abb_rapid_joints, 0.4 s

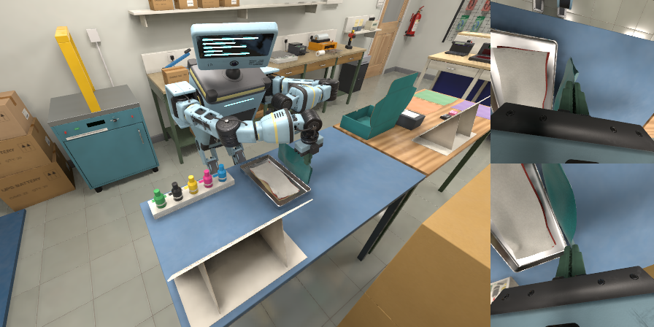R joints 115 -7 -77 54 85 -92 -114, 562 103 143, 0 16 -99, 8 98 16, 2. L joints 123 31 -88 124 -82 100 90, 374 122 143, 0 16 -99, 6 99 16, 2. Torso joints 409. Base. Camera 1052 -528 740, -66 41 -63, 54 84 -1
T_ROB_R: MoveAbsJ [114.8,-7.4,-76.7,54.4,85.3,-92.1,-114.4], vmax, fine, tool0;
T_ROB_R: g_MoveTo 2.3;
T_ROB_L: MoveAbsJ [123.1,30.8,-88.0,123.9,-81.8,100.5,90.1], vmax, fine, tool0;
T_ROB_L: g_MoveTo 2.3;
Set_torso [409.4];
Set_base [0.0,0.0,0.0];

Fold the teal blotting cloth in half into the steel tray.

T_ROB_R: MoveAbsJ [113.7,-7.8,-76.8,53.8,85.0,-91.1,-118.2], vmax, fine, tool0;
T_ROB_R: g_MoveTo 3.3;
T_ROB_L: MoveAbsJ [122.2,29.3,-89.1,123.2,-82.9,100.0,94.1], vmax, fine, tool0;
T_ROB_L: g_MoveTo 3.1;
Set_base [0.0,0.1,0.0];
